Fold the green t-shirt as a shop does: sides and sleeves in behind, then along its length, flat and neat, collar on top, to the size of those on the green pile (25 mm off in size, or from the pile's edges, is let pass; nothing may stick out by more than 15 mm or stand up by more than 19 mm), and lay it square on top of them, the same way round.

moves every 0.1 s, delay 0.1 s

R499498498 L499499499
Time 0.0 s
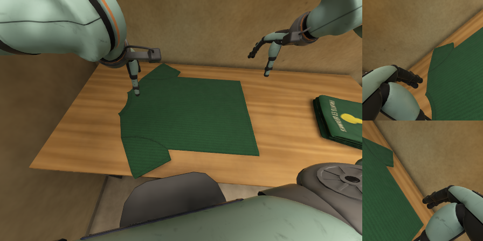C559 R563559345500600500480500598081t513490603i518589604m503590605e625526274 L468560323500600500520500402080t513510603i518411604m503411605e399518283 E489551

E490500
E465500
E431499
E401499
L500498498 E386499
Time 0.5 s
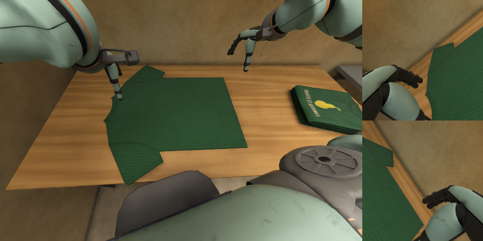C558 R543559355500600500463500593081t513490603i518589604m503590605e615526296 L452560316500600500537500407080t513510603i518411604m503411605e392519264 E479551

E389499
E412499
E446499
hold
hold
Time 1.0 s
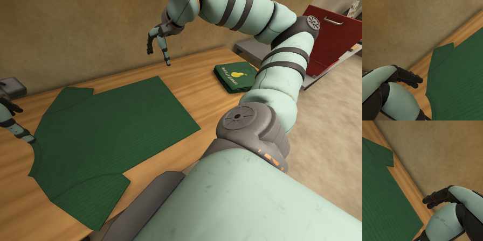C555 R482560361500600499424500565081t513490603i518589604m503590605e573527343 L420561284500600500576500435080t513510603i518411604m503411605e390519211 E451551

hold
hold
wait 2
B499500499
B492497494
B479493484
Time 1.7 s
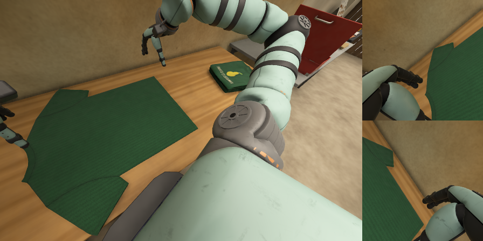C555 R479560360500600499423500564081t513490603i518589604m503590605e571527344 L419561283500600500577500436080t513510603i518411604m503411605e391519209 E450551

B466489474
B455486465
B447484460
R505499499 B444483458
B445484458
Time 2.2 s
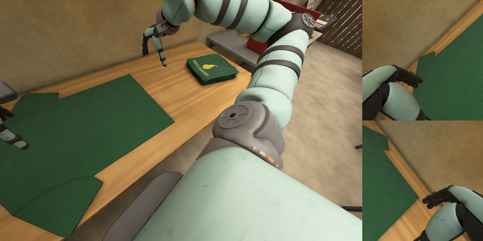C555 R480560360500600500423500564081t513490603i518589604m503590605e567526345 L420560282500600500577500436080t513510603i518411604m503411605e388518207 E450551

B450486461
B458488467
B469490476
B482494487
hold
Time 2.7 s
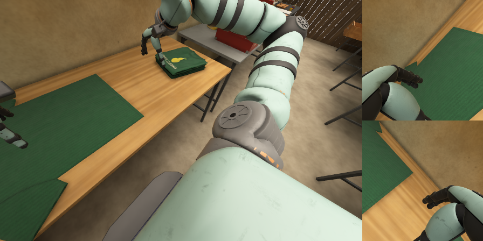C555 R478560361499600500423500564081t513490603i518589604m503590605e567528346 L418561283500600500577500436080t513510603i518411604m503411605e387520209 E450551

hold
hold
hold
hold
hold
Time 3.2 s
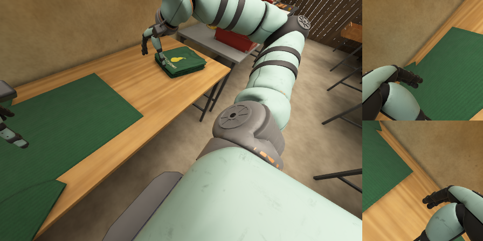C555 R479560360500600499423501564081t513490603i518589604m503590605e572527344 L419561283500600500577499436080t513510603i518411604m503411605e391519208 E450551

hold
hold
hold
E507500
E528500
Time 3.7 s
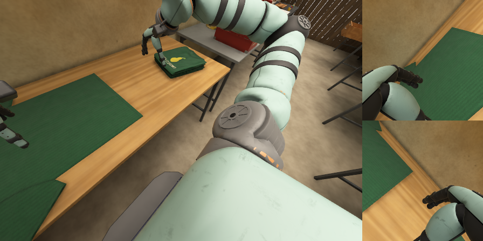C555 R479560361500600499423500564081t513490603i518589604m503590605e571527344 L419561283500600500577500436080t513510603i518411604m503411605e391519209 E450551

E560500
E593500
E618500
E629500
E624500
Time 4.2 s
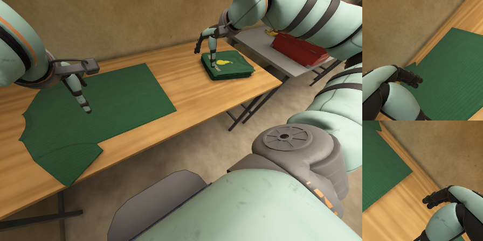C557 R532559358500600500455500589081t513490603i518589604m503590605e609527306 L446560311500600500545500411080t513510603i518411604m503411605e390519255 E474551

E604500
E570500
hold
hold
hold
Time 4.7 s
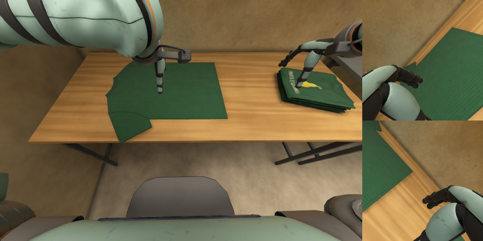C558 R582559332500600500498500600081t513490603i518589604m503590605e630526251 L484560327500600500502500400080t513510603i518411604m503411605e409518300 E499551

hold
hold
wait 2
R499501499 L499501499e500498499
R499508499e500507502 L499508500e500495498
R500517500499500500500e499510501 L499517500499500500500e500497498
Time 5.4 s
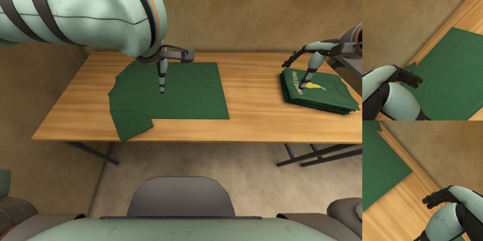C559 R583559331500600500499500600081t513490603i518589604m503590605e630526250 L485560327500600500501500400080t513510603i518411604m503411605e410517300 E500551

R500523500e498512500 L499523500e501503500
R499525500e497513499 L499525500e501510502
R499522500e496509497 L499522500e501511503
R499519498e494504496 L498519499e501512503
R499516497e492500495 L499516498e501511503
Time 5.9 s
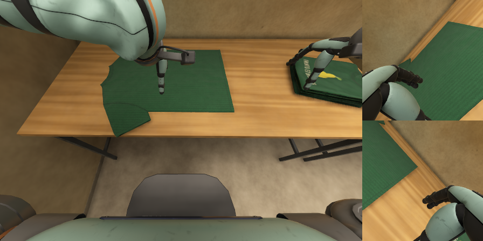C562 R583560325500600499499501600081t513490603i518589604m503590605e629518242 L485561320500600499501499400080t513510603i518411604m503411605e411507293 E500551

R499514497e490499495 L499515498e501511503
R499516498e489500496 L499516498e501512503
R499516498e488501495 L499516498e501511502
R499512497e487502493 L499512498e501508500
R500504497501500500500e487503492 L499505497501500500500e501504497
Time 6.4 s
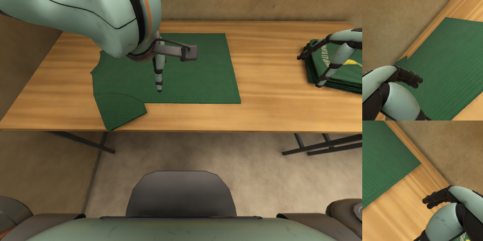C565 R583556317500600499498501600081t513490603i518589604m503590605e623504231 L485557313500600499502499400080t513510603i518411604m503411605e411499287 E500551

R500498497e493501495 L499498497e501499496
R499496497 L499496497
hold
hold
hold
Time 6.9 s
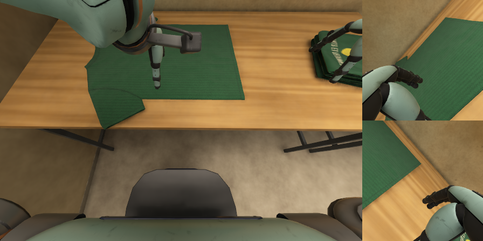C566 R583552314500600500498500600081t513490603i518589604m503590605e619499226 L485553310500600500502500400080t513510603i518411604m503411605e412494283 E500551

B497500500
B489500500
B477500500
B465501500
B454501500
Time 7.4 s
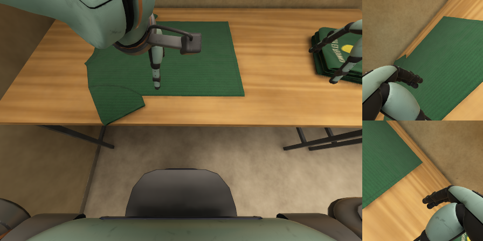C567 R583552313499600499498501600081t513490603i518589604m503590605e619498225 L485553309500600499502499400080t513510603i518411604m503411605e412494283 E500551

B445501500
B440501500
B438501501
B439500501
B442501500
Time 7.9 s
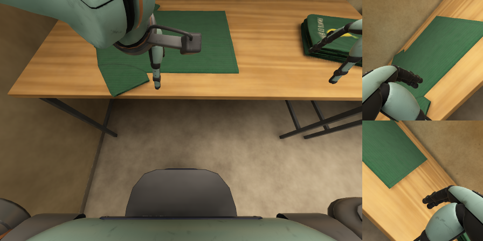C566 R583552314500600500498500600081t513490603i518589604m503590605e619499229 L485553310500600500502500400080t513510603i518411604m503411605e412494287 E500551

B448501500
B457501500
B468500500
B480500500
hold
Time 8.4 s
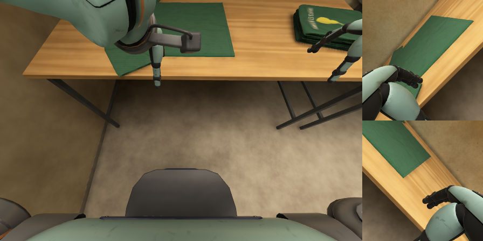C566 R583552315500600500498500600081t513490603i518589604m503590605e620500229 L485553311500600500502500400080t513510603i518411604m503411605e412495286 E500551

hold
hold
hold
hold
hold
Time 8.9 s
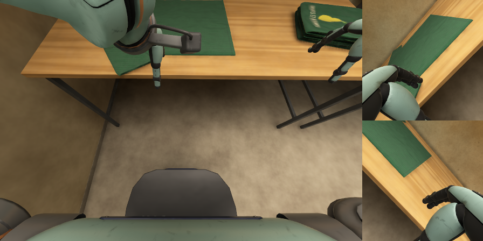C567 R583552314500600499498501600081t513490603i518589604m503590605e619499225 L485553309500600500502500400080t513510603i518411604m503411605e412494282 E500551

hold
hold
hold
hold
R495500507t500501500 L492500503t500499500
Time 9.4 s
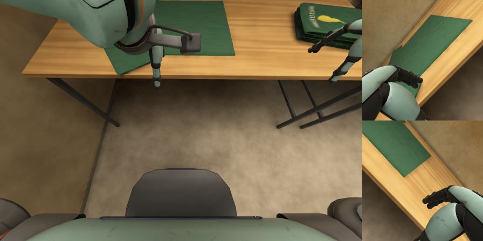C567 R583552314500600499498501600081t513490603i518589604m503590605e619499226 L485553310500600500502500400080t513510603i518411604m503411605e412494283 E500551

R491502516t500507502i500496501m500498500 L484502509t500493502i500504501m500502500
R489503522t500502501i500498501e508514533 L479504514t500498501i500502501
R489504525t500509502i500497501m500497500e492495529 L477505516t500491502i500504501m500503500
R488505527t500517502i500492502m500495501e478479527 L475506517t500482502i500508502m500506501
R485507529t500504500i500495500m500495500 L474508518t500496500i500505500m500505500
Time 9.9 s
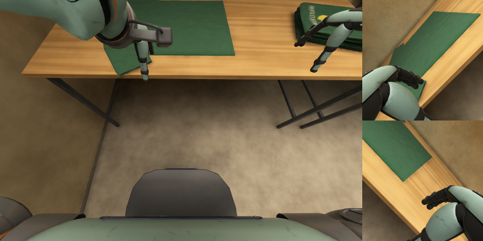C567 R579555325500600499499501600079t513495605i518586605m503587605e620501238 L476556316500600500502500400078t513504605i518415605m503413605e403499281 E500551

R484508531m500495500 L473509519i500503500m500505500
R485510533t500495498i500499499m500496500e474490537 L473510520t500506498i500501499m500504500
R485512535t500499499i500497500m500495500e478500539 L473512522t500501499i500503500m500505500
R485514536t500504501m500498500e481508539 L473513523t500495500m500502500
R485515536t501519500i500487500m500494499e484515539 L473514523t501480500i500512501m500507500
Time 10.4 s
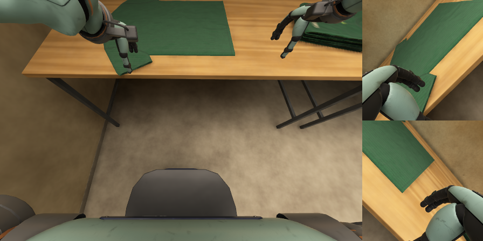C567 R571561344500600499499501600067t513500605i518579606m503580606e606494256 L461562328500600500501500400066t513500605i518421606m504421606e392509278 E500551

R486515536t500503500i500497500m500496500e485519537 L473515524t500497500i500503500m500504500
R487516535502499499500t500499499i500498500m500495500e489527536 L475515523t500498499i500501499m500505499
R486517533t499498499i500498499m500495500e499545535 L477515522t499502499i500499499m500505500
R489513526i500497499m500495500e507555529 L482513519i500502500m500505500
R499507514501501501500i500497500m500496500e509546516 L486511515t500497500i500502500m500501500e499506502
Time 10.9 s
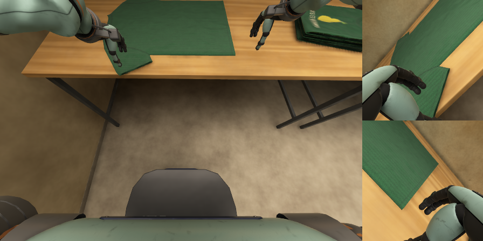C567 R563570362501600499498501600053t513506605i518571605m504573605e601508275 L447571341500600499501499400052t513492604i518426605m504428605e386517275 E500551

R503501504t500506500i500496500m500497500e505523506 L488508512t501488500i500508500m500503500e499506502
Rt500501500i500498500m500499500 L490506509t500500501i500502500m500501500e498508502
Ri500501500 Lt500502500i500501500
Ri500502500
R499499500
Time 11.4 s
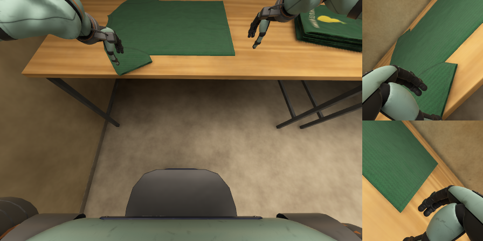C567 R563572365500600500499500600047t512510605i518569605m504570605e604519279 L442575346500600500502500400046t513489605i518431606m504430605e385520276 E500551

hold
hold
hold
R500497497 L500497498
R500496497 L500497498
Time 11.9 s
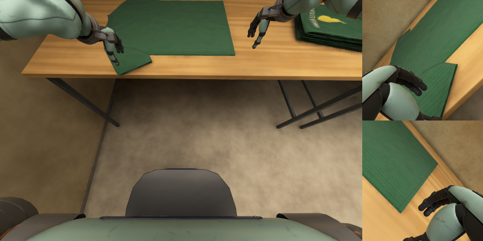C567 R563572365500600500499500600048t512509605i518570605m504570605e603519279 L442575346500600500502500400048t513491604i518430606m504430605e385520276 E500551

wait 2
L500498499
hold
E495492
E480469
E461440
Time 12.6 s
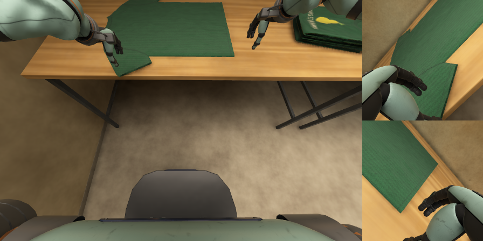C566 R562571365500600500498500600048t512509605i518570605m504570605e603519279 L441575345500600500503500400048t513491604i518430606m504430605e384520274 E499550

E448420
E448421
E463443
hold
hold
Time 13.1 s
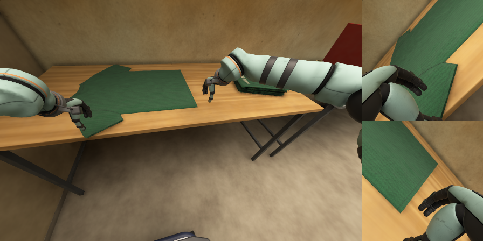C545 R532577370500600500476500597048t512509605i518570605m504570605e591525295 L419581324500600500524500403048t513491604i518430606m504430605e378526242 E486529

hold
hold
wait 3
R500498499500501501500
R502496498500503502500
R505492497498506505500e502496498
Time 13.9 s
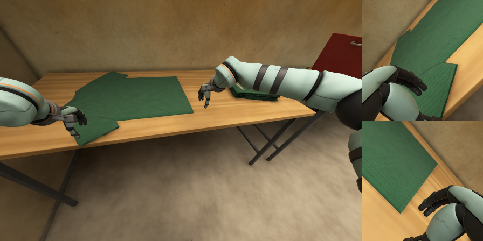C543 R530577370499600500476500597048t512509605i518570605m504570605e590525296 L417581323500600500526500403048t513491604i518430606m504430605e378526240 E485528

R508488497497510509500e503491495 Le500500502
R511485496496514512500e506489492
R514481495494518515500e508487490
R517479494493522520500e511485487
R520474494492527524500e516486483
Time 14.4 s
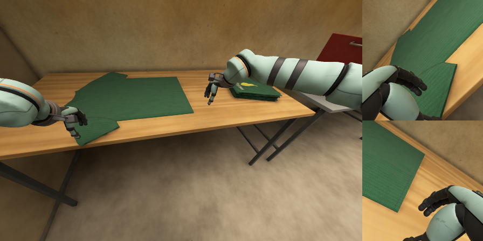C543 R535570368476597495501506600048t512509605i518570605m504570605e594520292 L417581323500600500526500403048t513491604i518430606m504430605e378527240 E485528

R524472493489531528500e517487481
R527471493487534533500e518487479
R529470493485537538500e521491477
R531471493482540544500e524497476
R533473494478542549500e525503475
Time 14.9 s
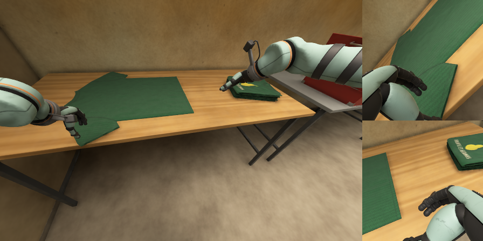C543 R547554366423563508545545577048t512509605i518570605m504570605e606513280 L417581323500600500526500403048t513491604i518430606m504430605e378527240 E485528

R533476495475542554500e525509476
R531483495470541559500e525516479
R528490496465539564500e523522483
R522498498459535567500
R511504499456528569500e518536495
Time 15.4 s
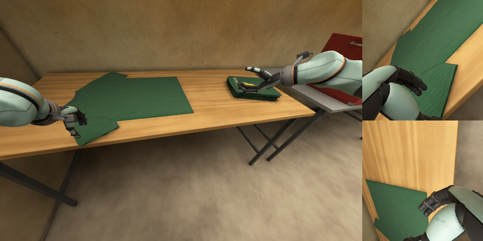C543 R564543366424487563489599506048t512509605i518570605m504570605e621521266 L417581323500600500526500403048t513491604i518430606m504430605e378527241 E485528

R498503501460518566500e514544502
R481494503469506561500
R467486506477498555500e498557524 Le500501502
R460486515477498551500e486552535
R465498534469504548500e477540540
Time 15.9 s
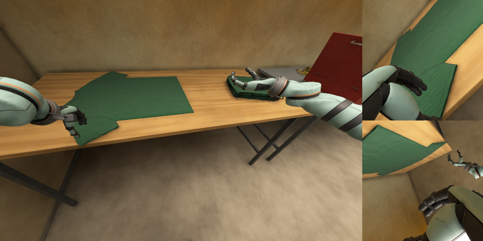C543 R557541371464476590407519468048t512509605i518570605m504570605e626545270 L417581323500600500526500403048t513491604i518430606m504430605e378526240 E485528

R475518552456512544500e470526543
R480539557447517539500e466514542
R476550548444519533500
R469552533446518527500
R465549518449517521500e462490534
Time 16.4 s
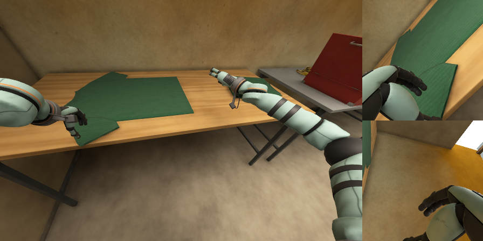C543 R543562397487545588423439519048t512509605i518570605m504570605e610558292 L417581323500600500526500403048t513491604i518430606m504430605e378527240 E485528

R464542506453517515500e462483530
R467533497459517509500e463479526
R472523491464517505500e464477521
R478515487469516502500e466477517
R483507485475515500500e470478513
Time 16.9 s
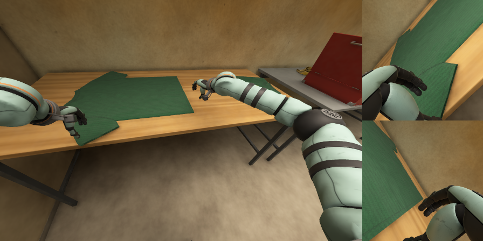C543 R525583396491594533452467581048t512509605i518570605m504570605e591549306 L417581322500600500526500403048t513491604i518430606m504430605e378526240 E485528

R488502485480514498500e473481510
R491498487484512497500e476484507
R494496489488510498500e480485505 L501498499
R497496491492507498500
R499496494495504498500
